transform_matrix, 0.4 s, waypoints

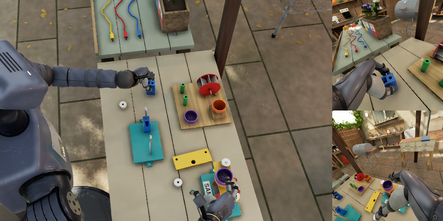R 500 -262 303, 7 76 -64, 100 -9 0, 96, tips 15 -12 123, 21 106 124, 4 106 125, -13 107 122, -28 104 102. L 544 322 58, 34 -18 -92, -48 -88 0, 29, tips 15 -25 124, 24 -69 125, 7 -69 125, -10 -40 66, -21 -39 59. Base. Camera 189 -553 1403, 23 46 -86, 91 -41 2
right matrix: 0.056 0.996 0.070 0.500 0.641 -0.089 0.762 -0.262 0.766 0.002 -0.643 0.303; gripper: 0.096; thumb: 0.015 -0.012 0.123; index: 0.021 0.106 0.124; middle: 0.004 0.106 0.125; ring: -0.013 0.107 0.122; little: -0.028 0.104 0.102
left matrix: 0.810 -0.476 0.343 0.544 -0.439 -0.879 -0.183 0.322 0.389 -0.002 -0.921 0.058; gripper: 0.029; thumb: 0.015 -0.025 0.124; index: 0.024 -0.069 0.125; middle: 0.007 -0.069 0.125; ring: -0.010 -0.040 0.066; little: -0.021 -0.039 0.059
base: 0.000 0.000 0.000

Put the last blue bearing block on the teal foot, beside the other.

right matrix: 0.062 0.995 0.074 0.500 0.642 -0.097 0.761 -0.262 0.764 0.000 -0.645 0.303
left matrix: 0.810 -0.476 0.343 0.543 -0.439 -0.879 -0.183 0.322 0.389 -0.002 -0.921 0.059; gripper: 0.009; thumb: 0.015 -0.028 0.124; index: 0.024 -0.066 0.125; middle: 0.007 -0.063 0.125; ring: -0.010 -0.040 0.065
